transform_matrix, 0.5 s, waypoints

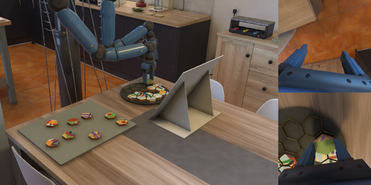R 412 192 795, 1 0 -100, 14 99 0, 53. L 276 466 864, 14 17 -97, -79 62 0, 94. Base. Camera 1376 -1329 1568, -51 75 -43, 82 57 3
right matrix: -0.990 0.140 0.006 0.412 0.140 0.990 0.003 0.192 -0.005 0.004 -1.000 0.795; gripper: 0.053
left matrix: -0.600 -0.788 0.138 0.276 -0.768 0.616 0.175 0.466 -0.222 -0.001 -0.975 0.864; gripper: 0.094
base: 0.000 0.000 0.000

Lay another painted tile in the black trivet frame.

right matrix: -0.989 0.150 0.006 0.413 0.150 0.989 0.003 0.194 -0.006 0.004 -1.000 0.772; gripper: 0.043
left matrix: -0.607 -0.783 0.134 0.276 -0.764 0.622 0.171 0.466 -0.217 0.001 -0.976 0.864
